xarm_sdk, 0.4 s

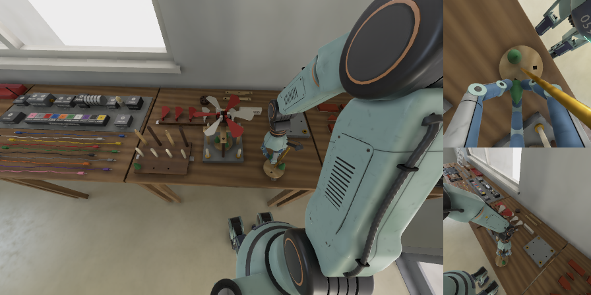R 308 -72 72, -24 -8 -97, -24 97 -2, 18, tips 0 -18 146, 14 8 146, -15 8 146. Base. Camera 41 200 673, 51 -7 -86, -15 -99 0
arm.set_servo_cartesian([308.2, -71.6, 71.8, -178.9, -14.7, -166.4])
arm.set_gripper_position(108)
arm.move_thumb(0.0, -17.9, 145.6)
arm.move_index(13.7, 7.8, 146.1)
arm.move_middle(-15.3, 8.4, 145.7)
base.move(0.0, 0.0, 0.0)

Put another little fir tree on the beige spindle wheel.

arm.set_servo_cartesian([309.2, -70.7, 62.3, -178.9, -14.7, -167.9])
arm.set_gripper_position(18)
arm.move_thumb(0.0, -14.8, 143.9)
arm.move_index(10.4, 6.4, 144.8)
arm.move_middle(-11.1, 6.1, 143.7)
